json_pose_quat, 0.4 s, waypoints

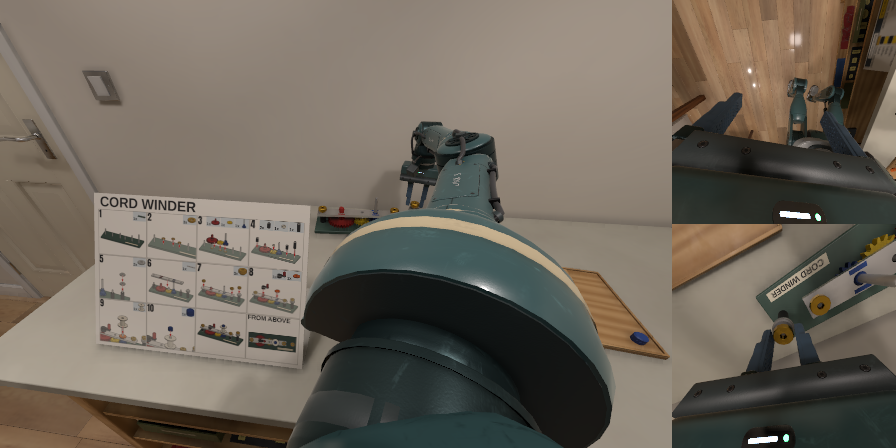R 131 -822 96, 1 1 -100, 100 4 1, 30. L 306 294 338, 0 0 -100, 0 -100 0, 110. Base. Head -66 34. Camera 66 -81 491, 34 -75 -56, -91 -41 0
{"right": {"position": [0.131, -0.822, 0.096], "rotation": [0.001, -0.693, -0.721, -0.006], "gripper": 0.030}, "left": {"position": [0.306, 0.294, 0.338], "rotation": [0.000, -1.000, 0.000, 0.000], "gripper": 0.110}, "base": [0.000, 0.000, 0.000], "head": [-1.144, 0.597]}

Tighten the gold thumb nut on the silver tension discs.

{"right": {"position": [0.130, -0.822, 0.096], "rotation": [0.004, -0.837, -0.547, -0.004], "gripper": 0.016}, "base": [0.000, 0.000, 0.001]}
